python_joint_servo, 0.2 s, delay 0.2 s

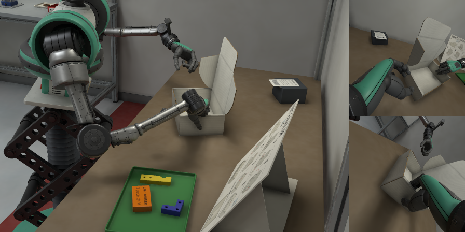R joints 22 32 -19 106 77 -71 -74, 475 -98 42, 33 25 -91, -8 97 23, 6, tips 15 35 124, 21 55 124, 5 57 123, -10 42 60, -22 40 57. L joints -6 60 9 117 104 -49 19, 438 215 141, -11 -82 -57, -99 11 3, 35, tips 15 -22 124, 24 -72 126, 6 -72 126, -10 -40 67, -21 -39 60. Torso joints 241. Base. Camera 294 -1463 748, 6 90 -44, 100 -5 4
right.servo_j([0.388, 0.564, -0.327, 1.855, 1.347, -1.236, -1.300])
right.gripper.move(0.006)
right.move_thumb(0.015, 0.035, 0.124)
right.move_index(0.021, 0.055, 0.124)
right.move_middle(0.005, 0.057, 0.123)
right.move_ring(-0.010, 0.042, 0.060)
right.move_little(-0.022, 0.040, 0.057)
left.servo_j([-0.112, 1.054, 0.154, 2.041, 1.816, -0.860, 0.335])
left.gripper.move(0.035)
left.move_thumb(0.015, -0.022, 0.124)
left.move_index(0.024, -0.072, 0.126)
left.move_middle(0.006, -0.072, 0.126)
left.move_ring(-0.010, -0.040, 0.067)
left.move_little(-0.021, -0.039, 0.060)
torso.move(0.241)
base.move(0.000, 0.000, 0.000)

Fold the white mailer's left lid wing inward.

right.servo_j([0.386, 0.550, -0.344, 1.809, 1.345, -1.236, -1.321])
right.gripper.move(0.011)
right.move_thumb(0.015, 0.032, 0.124)
right.move_index(0.021, 0.058, 0.124)
right.move_middle(0.005, 0.060, 0.124)
right.move_ring(-0.010, 0.043, 0.061)
right.move_little(-0.021, 0.040, 0.057)
left.servo_j([-0.094, 1.057, 0.138, 2.032, 1.815, -0.863, 0.340])
left.move_middle(0.007, -0.072, 0.125)
left.move_ring(-0.010, -0.040, 0.066)
left.move_little(-0.021, -0.039, 0.059)
torso.move(0.240)
